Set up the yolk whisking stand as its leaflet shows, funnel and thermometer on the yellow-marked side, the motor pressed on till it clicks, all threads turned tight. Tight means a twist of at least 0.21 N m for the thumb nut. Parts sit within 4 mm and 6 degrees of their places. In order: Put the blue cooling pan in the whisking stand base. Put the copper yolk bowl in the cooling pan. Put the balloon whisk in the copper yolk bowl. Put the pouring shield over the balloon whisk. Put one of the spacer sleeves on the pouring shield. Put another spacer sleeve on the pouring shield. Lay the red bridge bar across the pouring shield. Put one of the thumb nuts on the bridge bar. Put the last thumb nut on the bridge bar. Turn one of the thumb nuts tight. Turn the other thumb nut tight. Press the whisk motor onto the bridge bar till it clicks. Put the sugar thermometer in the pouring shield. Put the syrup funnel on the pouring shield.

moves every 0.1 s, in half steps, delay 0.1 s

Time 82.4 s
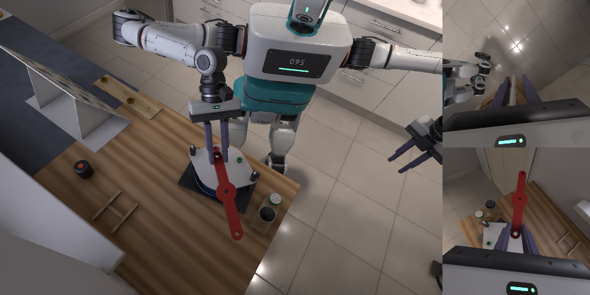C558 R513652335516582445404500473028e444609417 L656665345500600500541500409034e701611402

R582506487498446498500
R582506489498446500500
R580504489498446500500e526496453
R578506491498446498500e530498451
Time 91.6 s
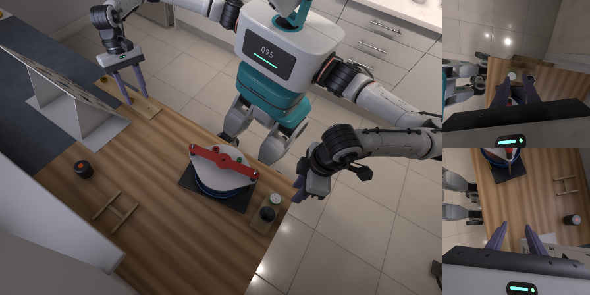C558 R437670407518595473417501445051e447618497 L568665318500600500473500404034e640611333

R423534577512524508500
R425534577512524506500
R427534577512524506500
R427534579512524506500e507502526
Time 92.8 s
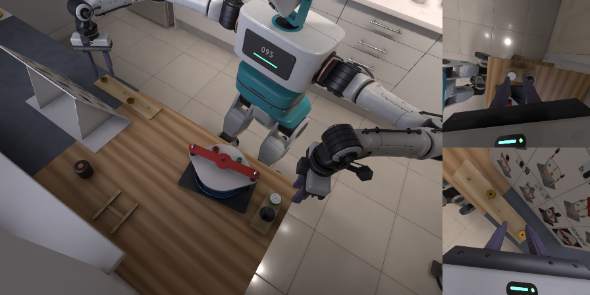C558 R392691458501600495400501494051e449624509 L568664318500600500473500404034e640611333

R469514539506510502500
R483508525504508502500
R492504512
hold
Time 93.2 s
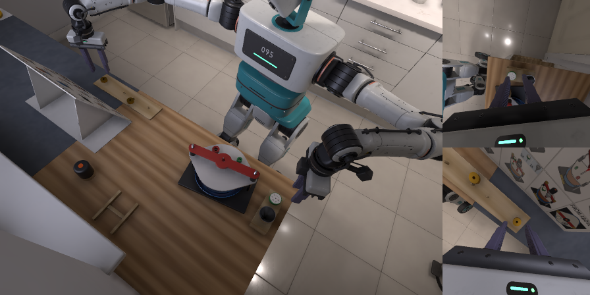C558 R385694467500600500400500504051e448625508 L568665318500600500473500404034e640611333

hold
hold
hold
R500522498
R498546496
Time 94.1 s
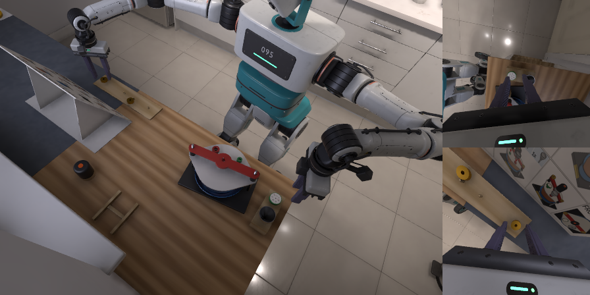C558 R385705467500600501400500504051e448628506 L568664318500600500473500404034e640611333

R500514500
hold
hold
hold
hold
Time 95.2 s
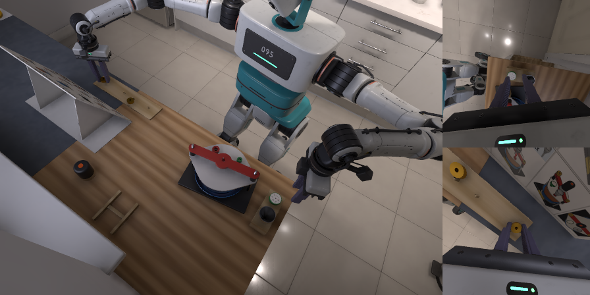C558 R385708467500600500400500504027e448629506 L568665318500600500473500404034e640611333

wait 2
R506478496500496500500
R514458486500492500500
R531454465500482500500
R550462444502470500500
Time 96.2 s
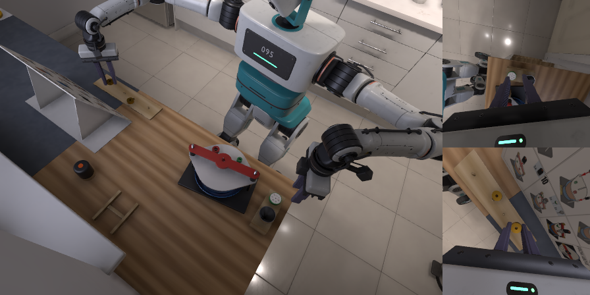C558 R403694447499600500404499473027e448624507 L568665318500600500473500404034e640611333

R573466423500474498500e493478470
R573466421500474498500
R573468421500476498500
R573468423500476498500
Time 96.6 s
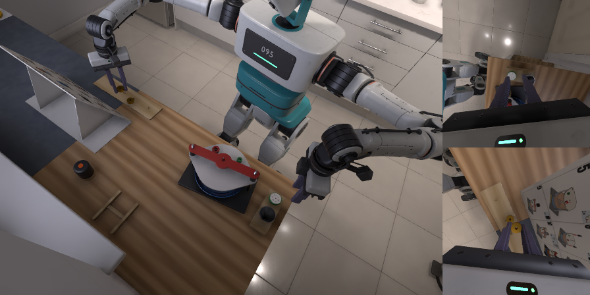C558 R419687430500600500411500455027e447620500 L568664318500600500473500404034e640611333

R575466423498476500500
R575466423498476500500
R575468423500478498500e500472440
R575470423500478498500e502472434
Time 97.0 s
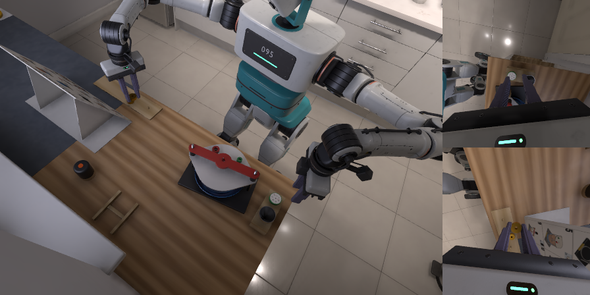C558 R433681416499600500419500441027e446617492 L568665318500600500473500404034e640611333

R575468423500478500500
R576470425500478500500
R575472423500480498500
R575472423498480498500
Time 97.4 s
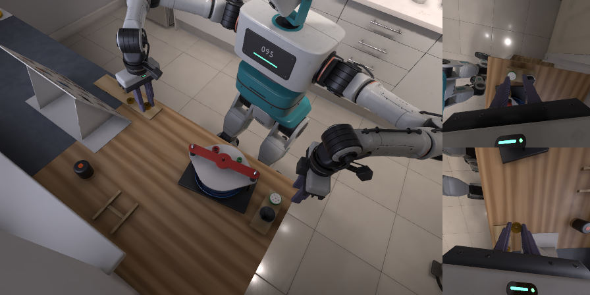C558 R452673397500600501431500427027e448611472 L568665318500600500473500404034e640611333

R578474425498480500500
R580476425498480500500
R579476423500480500500e537478419
R577478423500480500500
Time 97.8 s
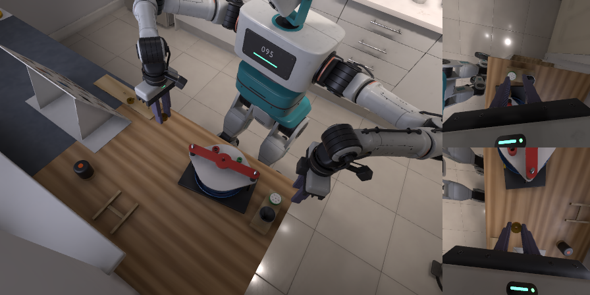C558 R467668383500600500442500419027e452609459 L568665318500600500473500404034e640611333

R578478425498480500500
R576478427498482500500
R566480436498484500500
R554484448498486500500
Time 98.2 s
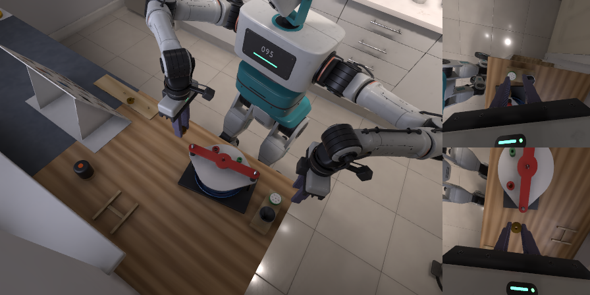C558 R486663366500600501455501411027e466605437 L568665318500600500473500404034e640611333

R537488465498490500500
R521492477
R510498490
R504500498
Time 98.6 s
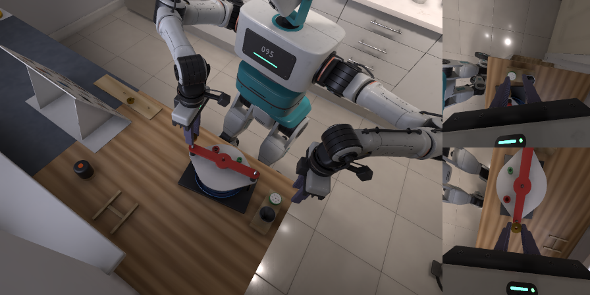C558 R491662360500600500459500409027e471604432 L568665318500600500473500404034e640611333

hold
hold
hold
R498520500
R498540498
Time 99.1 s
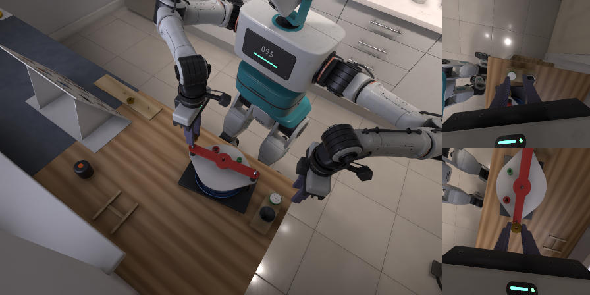C558 R492662360500600500459500409027e471605432 L568665318500600500473500404034e640611333

R498542498500498498500
R498530500
R500522500500500500500
R500520500
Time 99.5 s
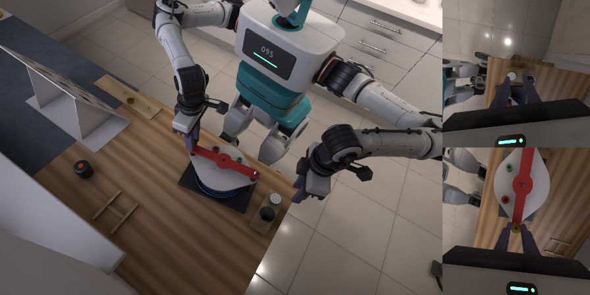C558 R491670360501600500460500408027e469609432 L568665318500600500473500404034e640611333

R500512500
hold
hold
R500502500500500500513
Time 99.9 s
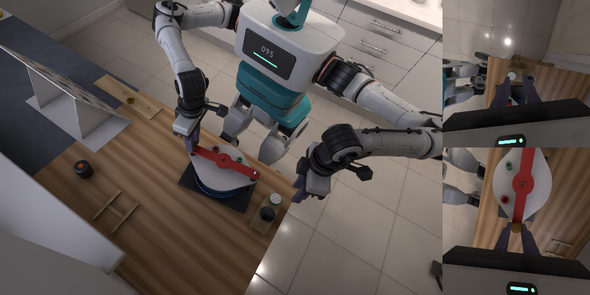C558 R491672360500600500460500409027e469609432 L568664318500600500473500404034e640611333

hold
hold
hold
hold
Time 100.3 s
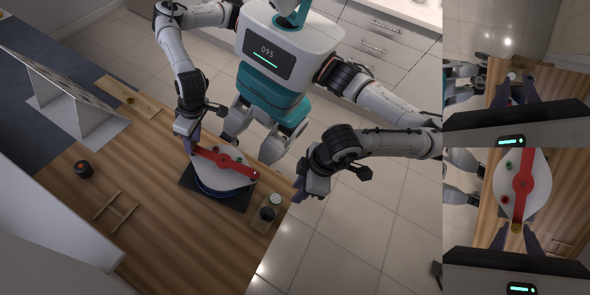C558 R491672360500600500460500409040e469610432 L568665318500600500473500404034e640611333

hold
R496472502500502500510
R488446506500506500500
R467442523500518500500
R443456542500530500500
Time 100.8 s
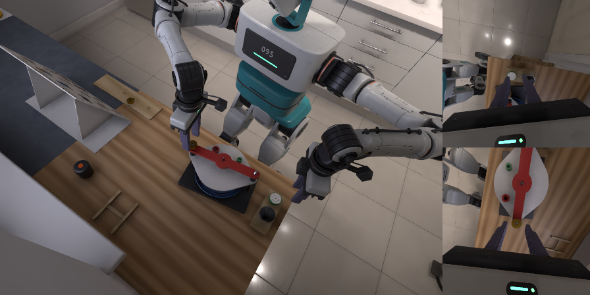C558 R488663362500600500454500411050e468606434 L568665318500600500473500404034e640611333

R424476555500536500500e460482561
R416494561500540500500
R416510565502542500500
R418520567502544500500
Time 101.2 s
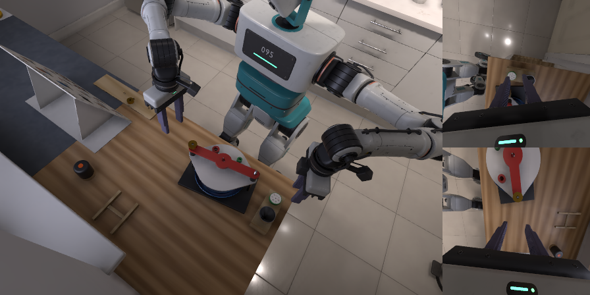C558 R473661373500600499433500426050e461603445 L568665318500600500473500404034e640611333

R424534569502544500500
R430542570500544500500
R434550570500544500500
R438556570502546500500
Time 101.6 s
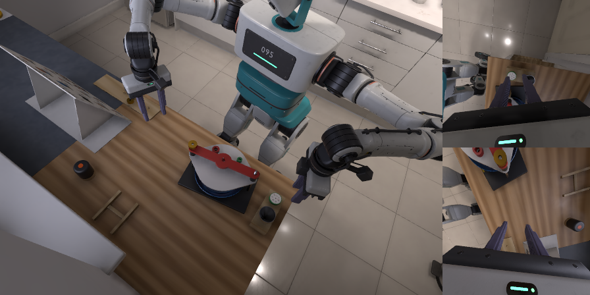C558 R456668388500600499412500452050e452607461 L568665318500600500473500404034e640611333

R442558570502546500500e480522567
R442558570500546500500e484520569
R444554572500548500500
R443550576502548500500
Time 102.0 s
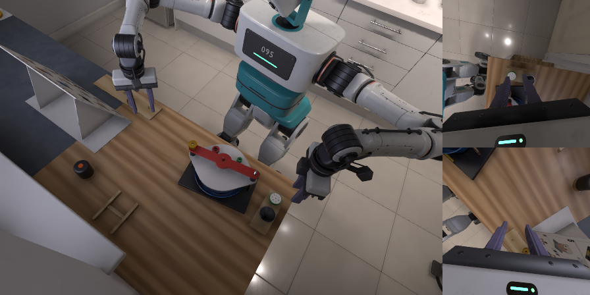C558 R443681403500600500401500486050e447612477 L568664318500600500473500404034e640611333

R443542580502548500500
R441534584500548500500
R443530584500548500500
R445528582502546500500
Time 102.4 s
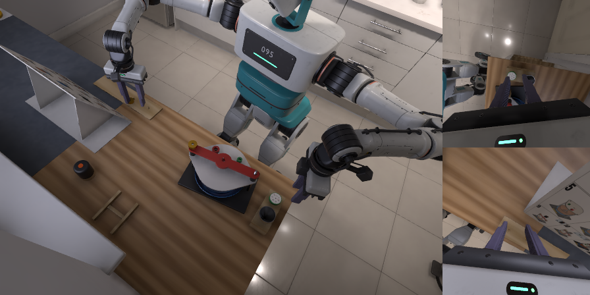C558 R429690423501600500404501527050e446619496 L568665318500600500473500404034e640611333

R452522572502542502500
R462518557500534502500
R473512539500522500500
R483508525502514500500
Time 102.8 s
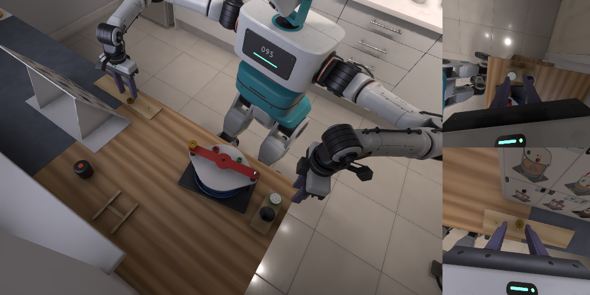C558 R421694435501600500413501549050e448622504 L568665318500600500473500404034e640611333

R492502510
R498500504
hold
R500500500
hold
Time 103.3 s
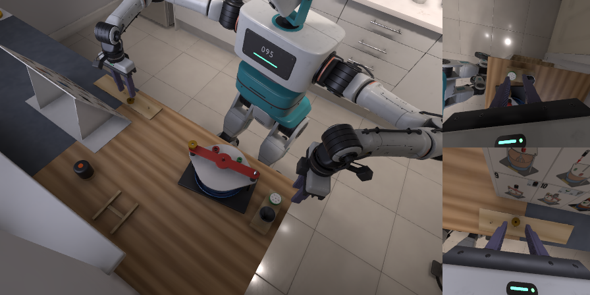C558 R419695437500600501415500553050e448622506 L568665318500600500473500404034e640611333

hold
R502522500498500500500e500498500
R504544500
R502552502
R500550502
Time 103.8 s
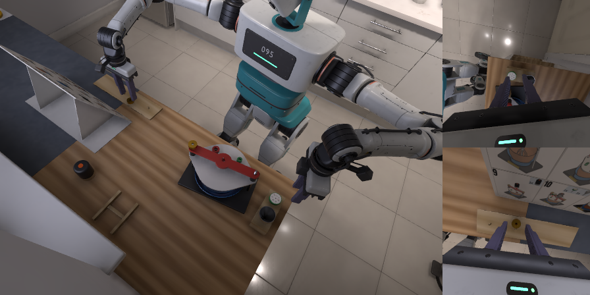C558 R420702437501600500415500553050e448623506 L568665318500600500473500404034e640611333

R500538500
R500526498500500502500
R500512500
R500504500
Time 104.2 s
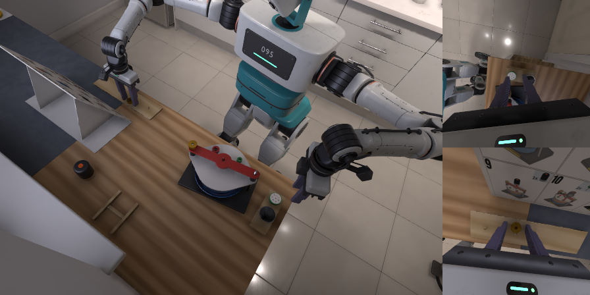C558 R420709437500600500415500553050e448625505 L568665318500600500473500404034e640611333

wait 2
R500500500500500500460
R500500500500500500460
R500500500500500500460
hold
R500500500500500500463
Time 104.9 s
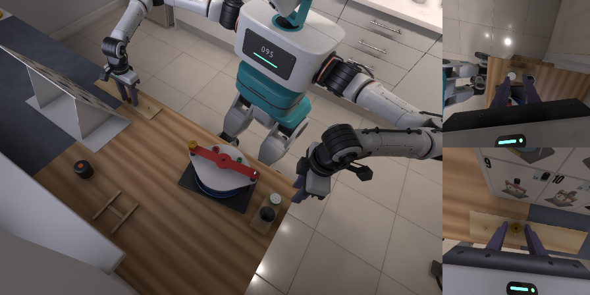C558 R420709437500600500415500553029e448625505 L568665318500600500473500404034e640611333

hold
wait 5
R504468498
R512438492500496500500
R535430475500490500500
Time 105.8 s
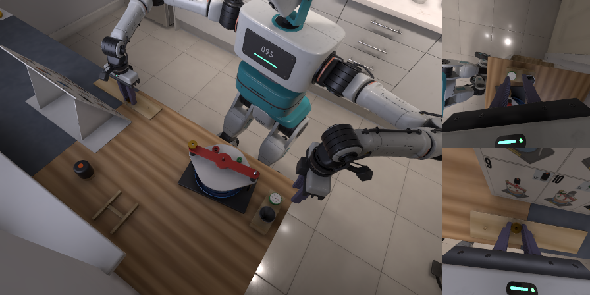C558 R420706437500600500415500553029e448625506 L568665318500600500473500404034e640611333

R557436460500484500500
R574450445500480500500
R582462439500480498500e492476454
R582466433500480498500e494468444
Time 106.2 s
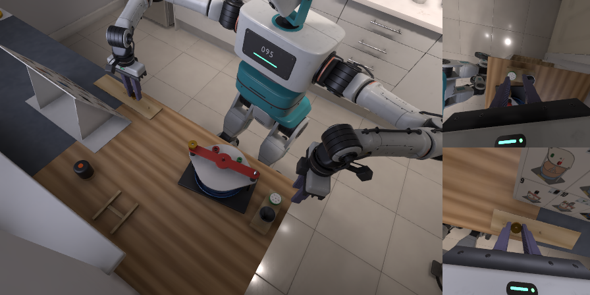C558 R431693429499600499410499543029e447621503 L568665318500600500473500404034e640611333

R580466431500480498500e494474438
R576464427500482500500e496478430
R569462424500482500500e501470420
R565458420500480498500
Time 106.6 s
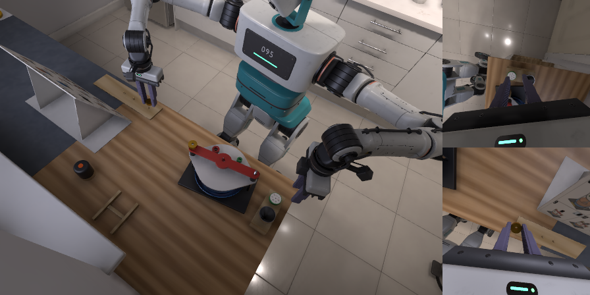C558 R448685415499600500405499530029e446615490 L568664318500600500473500404034e640611333

R561454418498480498500
R559454420498480500500
R561454420500480500500
R563454422500480500500
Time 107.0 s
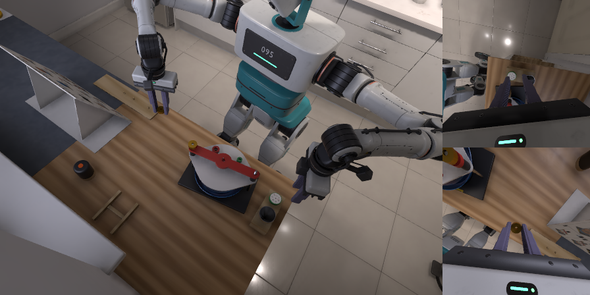C558 R464674395500600500401500513029e451607466 L568664318500600500473500404034e640611333

R566454426498480500500
R568454428498482500500
R568456432498482500500
R560462440500484500500
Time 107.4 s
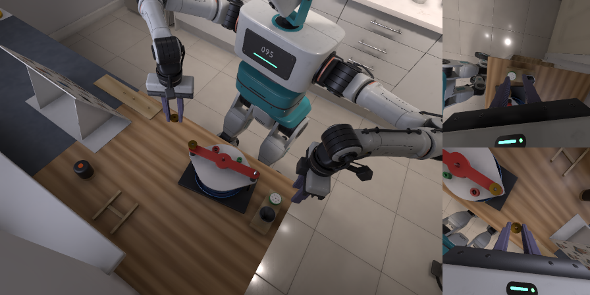C558 R479664379500600500400500499029e459602449 L568664318500600500473500404034e640611333

R548470450500486500500e542480449
R533480467498490500500
R519486479498494500500
R508494492
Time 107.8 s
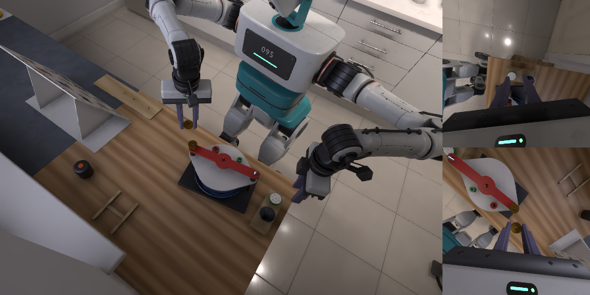C558 R488658370500600500401500489029e466599441 L568665318500600500473500404034e640611333

R502498498
hold
R500500500
B500500501
B500500508
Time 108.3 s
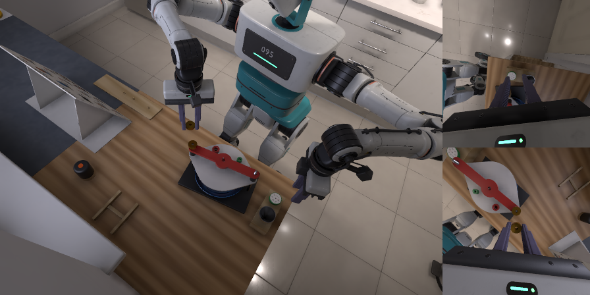C558 R489658369500600500401500489029e466599440 L568665318500600500473500404034e640611333

B500500521
L502500500 B500500535
R504500498 B500500548
L502500500 B500500559
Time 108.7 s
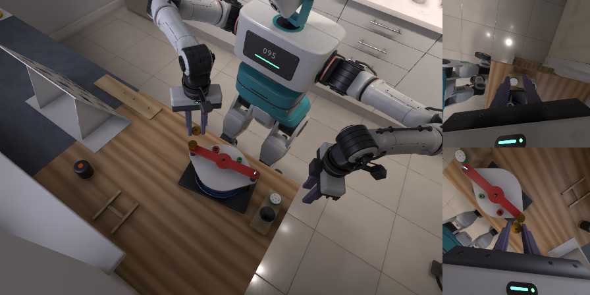C558 R496658363500600500402500482029e467599434 L578665318500600500481500402034e647611337

L502500500 B500500567
B500500571
L502500500 B500500572
B500500570
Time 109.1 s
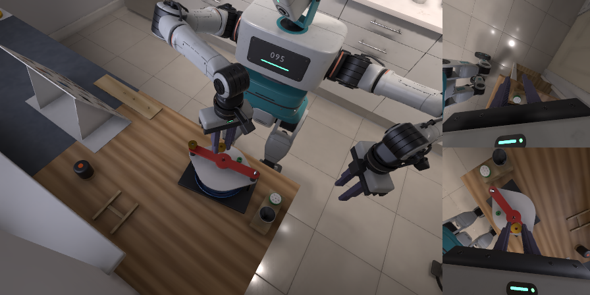C558 R516658348500600500408500462029e473599413 L606665321500600500501500400034e668611353

B500500565
B500500556
B500500545
L498500500 B500500532
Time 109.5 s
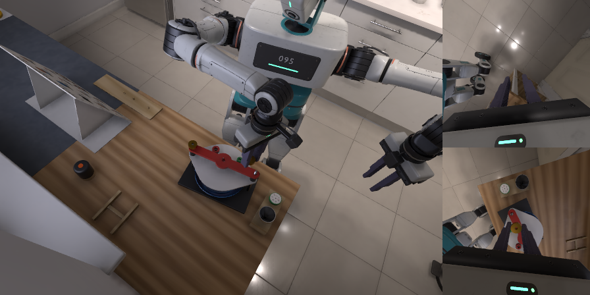C558 R538658339500600500417500444029e485599391 L632665330500600500521500402034e689611377

B500500517
R496500500 L496500498
hold
hold
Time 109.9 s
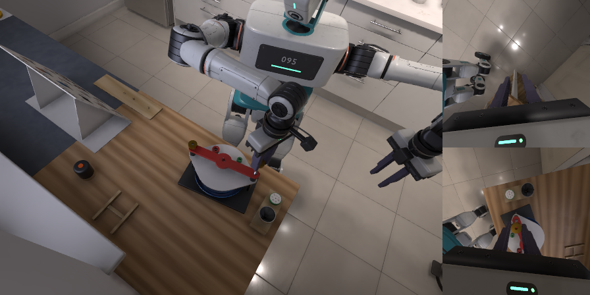C558 R541658338500600500419500442029e487599389 L635665332500600500524500403034e691611381

hold
hold
R502510500
R504520500
R504518498
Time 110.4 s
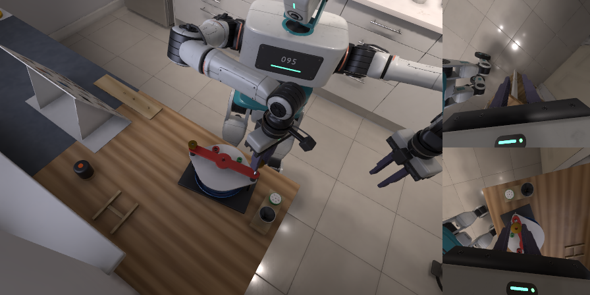C558 R541659338500600500419500442029e486600389 L635665332500600500524500403034e690611380

R502512498
hold
hold
hold
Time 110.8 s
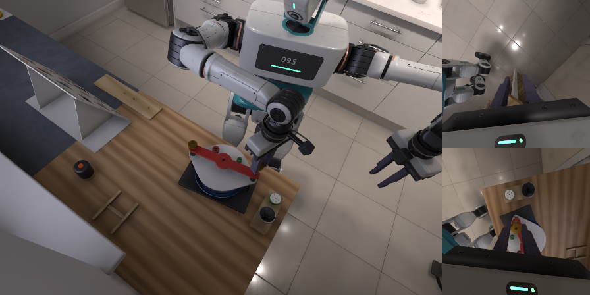C558 R542662337500600500419500442029e486601388 L635665332500600500524500403034e690611380

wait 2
R500520500
R500538500502500500500
R500540500
R502530500
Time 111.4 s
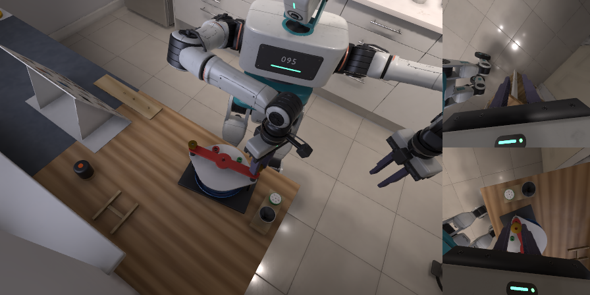C558 R542667337500600501419500442029e486604387 L635665332500600500524500403034e690611380

R500524502
R500520502
R500522502
hold
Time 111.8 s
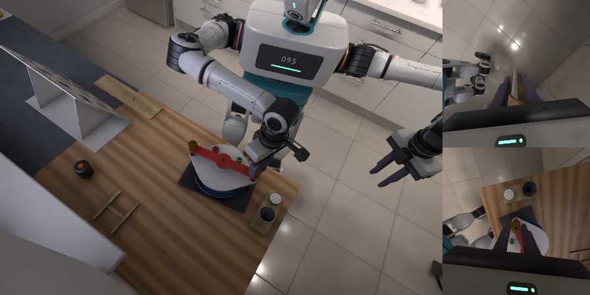C558 R542669337500600499419500442029e485605387 L635664332500600500524500403034e690611380

R500510500
hold
R500504500500498500511
hold
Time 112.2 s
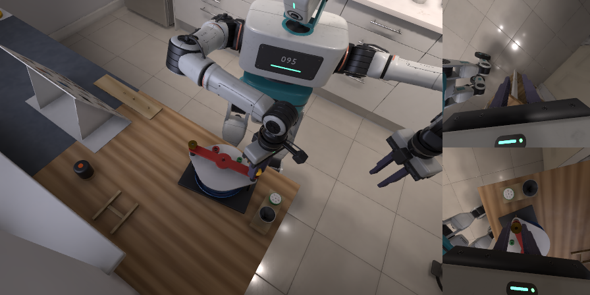C558 R542672338500600500419500442029e485606387 L635665332500600500524500403034e690611380

hold
hold
hold
hold
R500476500500498500504
